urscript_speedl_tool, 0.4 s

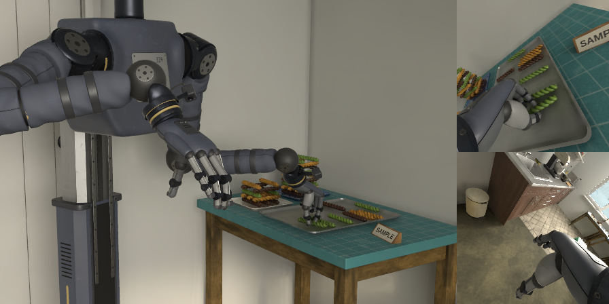R -50 257 1095, 0 100 0, 82 0 -57, 96, tips 15 -12 123, 21 106 124, 4 106 125, -13 107 122, -28 104 102. L 255 522 1899, 0 100 0, -74 0 -67, 5, tips 15 -33 124, 15 -61 126, 6 -44 74, -10 -40 66, -21 -39 60. Base. Camera 541, 0 16 99, 100 0 0

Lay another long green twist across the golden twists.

speedl(in_tool([0.000, 0.000, 0.000, 0.00, 0.00, 0.00]), a=5) # right
rq_move(0) # right
set_thumb([0.000, 0.000, 0.000]) # right
set_index([0.000, 0.000, 0.000]) # right
set_middle([0.000, 0.000, 0.000]) # right
set_ring([0.000, 0.000, 0.000]) # right
set_little([0.000, 0.000, 0.000]) # right
speedl(in_tool([-0.007, -0.001, -0.045, 0.01, 0.00, -0.02]), a=5) # left
rq_move(255) # left
set_thumb([0.004, -0.019, -0.006]) # left
set_index([0.004, 0.022, -0.008]) # left
set_middle([0.000, 0.000, -0.008]) # left
set_ring([0.000, 0.000, -0.006]) # left
set_little([0.002, 0.000, -0.006]) # left
set_base([0.000, 0.000, 0.000])
